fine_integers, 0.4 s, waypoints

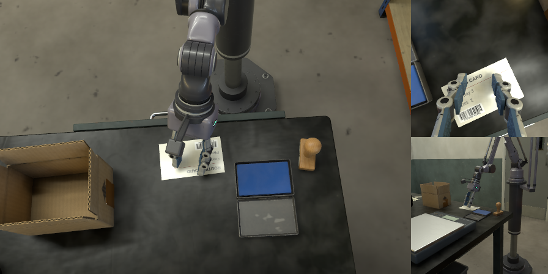R 444 273 32, 39 17 -91, 39 -92 -1, 40. Camera 547 470 751, -21 -27 -94, -67 74 -6
44351,27323,3229,-29168,-5958,-6475,3965

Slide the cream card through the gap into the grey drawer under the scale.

44201,27218,1905,-29186,-5899,-6493,3963
